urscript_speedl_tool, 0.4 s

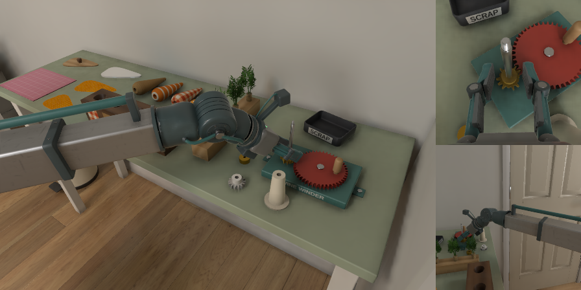R 132 438 508, 70 65 31, 41 0 -91, 39. Base. Camera 492, -4 63 77, 100 7 0

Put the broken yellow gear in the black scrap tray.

speedl(in_tool([0.000, 0.000, 0.000, 0.00, 0.00, 0.00]), a=5)
rq_move(220)
set_base([0.000, 0.000, 0.000])
